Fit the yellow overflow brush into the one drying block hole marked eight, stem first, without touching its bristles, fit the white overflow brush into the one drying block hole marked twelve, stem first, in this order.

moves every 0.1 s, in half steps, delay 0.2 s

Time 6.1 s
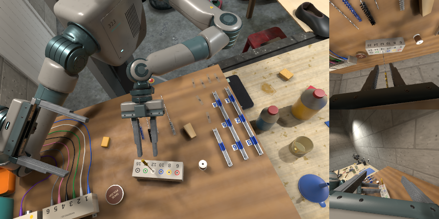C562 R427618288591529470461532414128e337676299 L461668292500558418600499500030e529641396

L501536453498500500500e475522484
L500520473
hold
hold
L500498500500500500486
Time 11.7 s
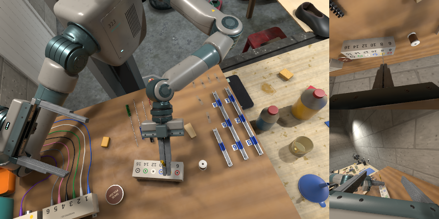C562 R427618288591529470461532414128e337676299 L475675281500558418600500500002e532646399

hold
hold
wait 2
L500480529
L498462555e522486519
L498446588506500501500e536468531
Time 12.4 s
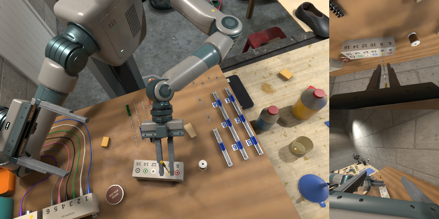C562 R427618288591529470461532414128e337676299 L475675281500558418600500500022e533645399

L496440606514498501500e538452531
L496454608526496504500
L494476599537492507500
L495494583546492506500
L495504575550490507503
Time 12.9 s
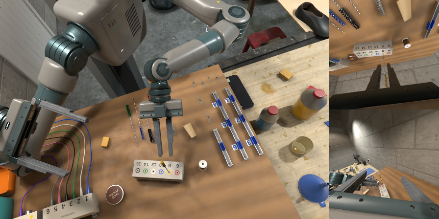C562 R428618288591529470461532414128e338676300 L475666299501564423600501502022e539636404

L494510569552490508500
L494514569551490510500
L496514569551490510500
L494516569551492510500
L494520569552492508500
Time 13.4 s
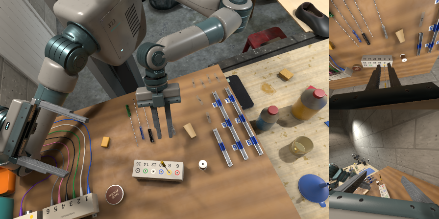C562 R427618288591529470461532414128e338676300 L475667313501586449599505510025e537627401

L494522569552492508500e478496479
L494526569550490507500e480494481
L492528570550490507500e481480483
L494530569550490507500e483470486
L494530569550490507500e484464488
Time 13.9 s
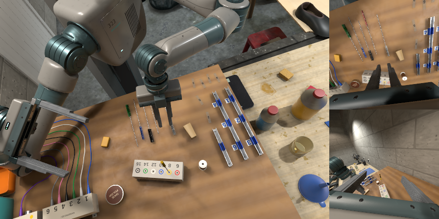C562 R427618288591530470461532414128e337676299 L474672327498598482598505518025e533624398

L493532568549490509500e479472483
L493532568549490509500e481476485
L493540564547490509500e483496486
L497548559543492508500
L496550542530494505500
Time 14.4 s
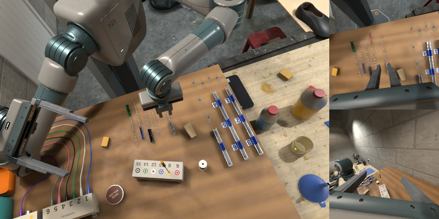C562 R427618288591529470461532414128e337676299 L473679340493598517597502526025e530618396

L497544524
L497528512
L499514506502500500500
hold
hold
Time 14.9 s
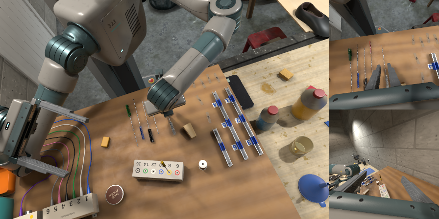C562 R428618288591530470461532414128e337676299 L473688346490594532596500530025e529623394

hold
L499514504500500500494
L501530504500500500490
L501542506
L501544504
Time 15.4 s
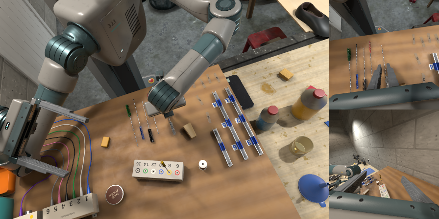C562 R427618288591529470461532414128e337676299 L473691347490594533596500529015e529625394

L499536504
L499524504
L500512502
L500504502
hold
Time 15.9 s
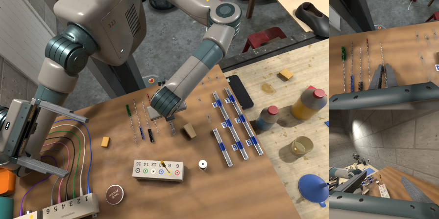C562 R427618288591529470461532414128e337676299 L473697347490594533596500529015e529629394

L500498502498500500485
hold
hold
hold
hold
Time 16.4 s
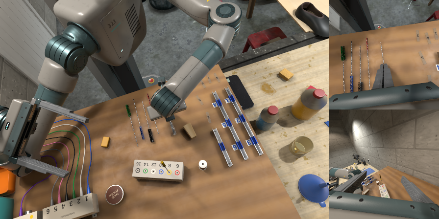C562 R427618288591529470461532414128e337676299 L473698347490594532596500529002e529629394

hold
L499482504
L499462504
L500442502
L500430502
L500432502502498500500
L499440504e494450499
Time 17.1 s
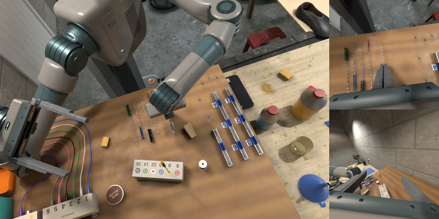C562 R427618288591529470461532414128e337676299 L473690347490594532596500529002e529625395

L499462504e494458499
hold
hold
hold
hold
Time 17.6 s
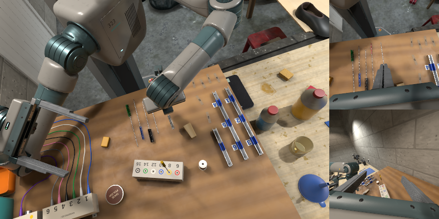C562 R427618288591529470461532414128e338676300 L473683347489594533595500530002e529618395

L498488489490504500500
L496478474480508499500
L493466457467510499500
L492462447461512499500
L491456440455514500500
L492456437453516499500
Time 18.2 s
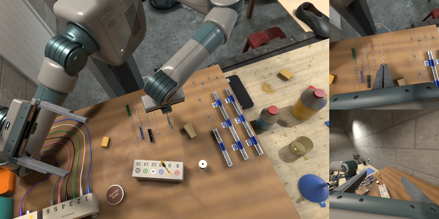C562 R427618288591529470461532414128e338676300 L472680342491597522596503526002e530614396

L490454436453516499500
L490456436453516499500
L488456436452516501500
L490458438452514501500
L490458438451514501500
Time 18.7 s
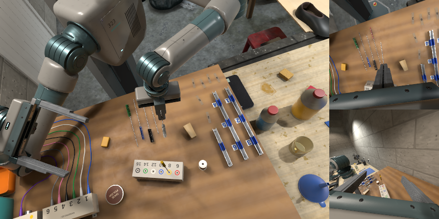C562 R427618288591529470461532414128e338676300 L470671329491599492599510513002e532610399

L490458438451514499500
L488460438451516499500
L488462438453516499500
L488466438452516501500
L488468438452516501500
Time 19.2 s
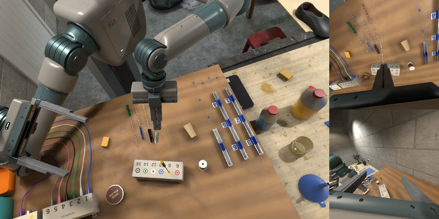C562 R427618288591529470461532414128e338676300 L468663316488591460599512499002e536611402

L487472440452516501500
L487476440453514499500
L487480442451514499500
L487482442451516499500
L486482443451516501500
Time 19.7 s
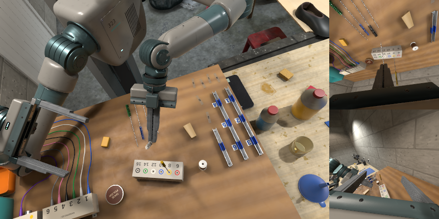C562 R428618288591529470461532414128e338676300 L465658302482574435598510484002e539619404

L486484443452516501500
L486490445452516501500
L487496448455514500500
L490510463465510500500
L495520478478506499500
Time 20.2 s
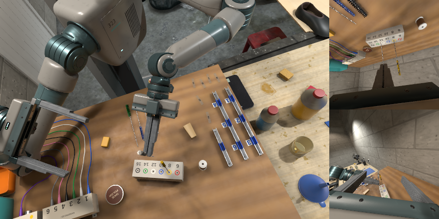C562 R427618288591529470461532414128e338676300 L462655290473549417596504471002e540635406

L497524493
L498520500
L500514502498500500500
L500508502
L500504502
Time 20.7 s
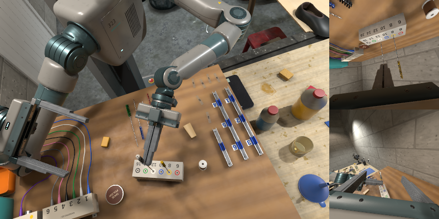C562 R427618288591529470461532414128e338676300 L461659286470538413594500467002e540644406

hold
hold
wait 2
L497502505
L497508505
L497510505
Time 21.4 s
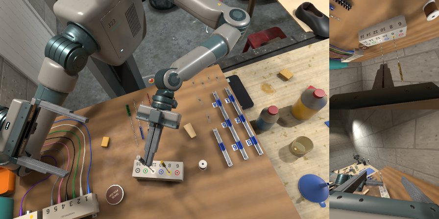C562 R427618288591529470461532414128e338676300 L461660286470538413594499467002e540645406

L499508504
L499508504
L500508502
L500506502
hold
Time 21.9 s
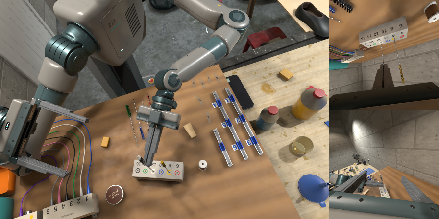C562 R427618288591529470461532414128e338676300 L461663286470538413594499467002e539647407

hold
hold
L499502504
L499506504
L499512504
L499516504
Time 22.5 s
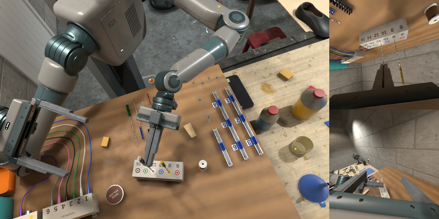C562 R427618288591529470461532414128e338676300 L461664286470538413594499467002e539648407

L500522502
L500526502
L500528502
L499526504
L499522504
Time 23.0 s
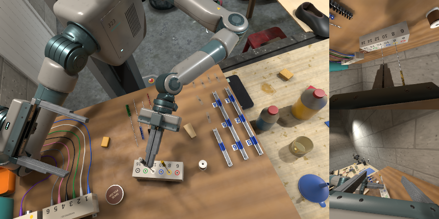C562 R427618288591529470461532414128e338676300 L461668286470538413594499467002e539652408

L499516504
L500508502
hold
hold
hold
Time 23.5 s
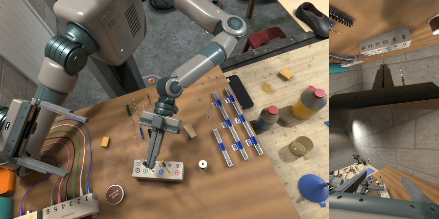C562 R427618288591529470461532414128e338676300 L461672286470538412594499467002e538655408

L500498502500500500516
hold
hold
hold
L499496506
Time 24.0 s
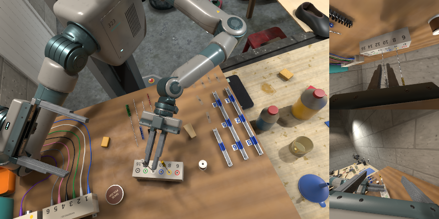C562 R427618288591529470461532414128e338676300 L461672286470538413594500467018e538655408

L505490522
L511482542
L520470566
L526464582
L524464582
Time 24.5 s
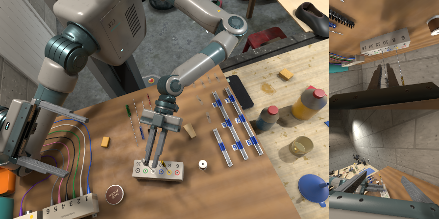C562 R427618288591529470461533414128e338676300 L462671290470538412594499467018e541654412

L521468570
L512478548
L506488526
hold
hold
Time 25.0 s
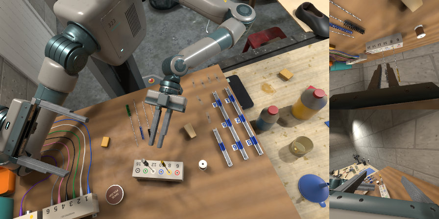C562 R427618288591529470461532414128e338677300 L467665303470538412595499467018e548651420

hold
hold
hold
hold
hold
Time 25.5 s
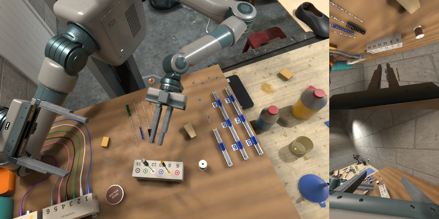C562 R427618288591529470461532414128e338677300 L467665304470538413594500467018e549651420

hold
hold
hold
hold
hold
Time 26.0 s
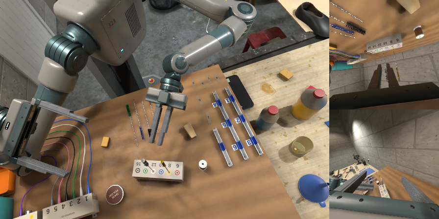C562 R427618288591529470461532414128e338677300 L467665304470538413594500467018e549651420

done
